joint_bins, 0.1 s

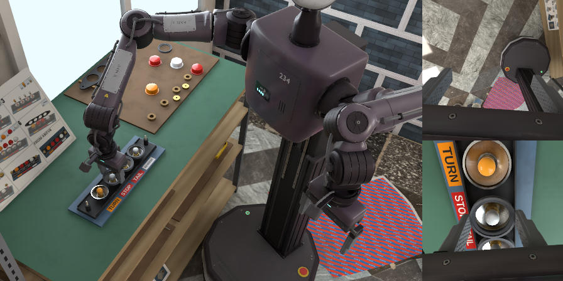R joints 92 36 -119 77 -68 9 108, 527 -263 55, -7 -4 -100, 41 -91 0, 60. L joints 14 139 2 120 -77 50 120, 341 384 408, 0 0 -100, 0 -100 0, 110. Torso joints 825. Base. Camera 889 632 1247, -44 -51 -74, -79 61 5

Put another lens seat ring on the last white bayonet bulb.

128 133 129 133 133 124 128 129 128 128 128 128 128 128 128 255 128 128 128 128
